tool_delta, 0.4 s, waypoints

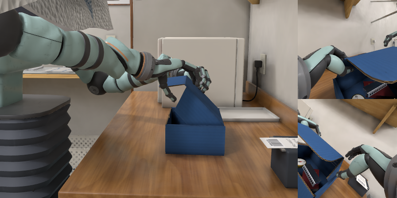R 86 133 907, 50 79 34, 80 -58 17, 53, tips 14 6 105, 18 72 106, 3 71 105. L 148 157 1088, 10 57 -81, -85 47 23, 3, tips 10 -26 104, 17 -40 100, 4 -43 105. Base. Camera 298, 0 17 99, 100 0 0

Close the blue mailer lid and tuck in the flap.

R539507466514476516498t499501500i500500500m500500500 L496502505499500499497t503468484i500502499m502523484 B500500500
